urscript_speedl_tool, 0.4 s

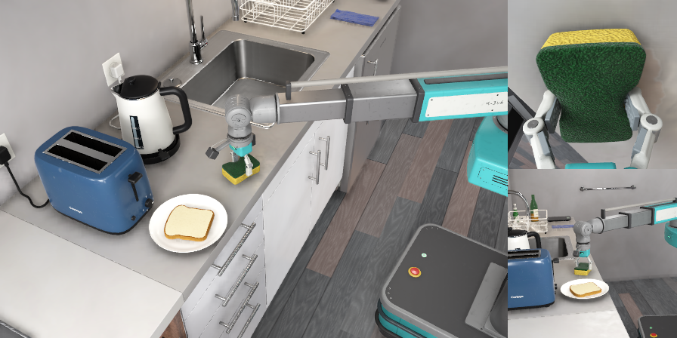R -70 932 1046, 0 100 1, -62 -1 78, 52. Camera 1872, -3 67 74, 100 4 0

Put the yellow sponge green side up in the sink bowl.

speedl(in_tool([-0.104, 0.112, 0.000, 0.01, 0.01, 0.00]), a=5)
rq_move(77)
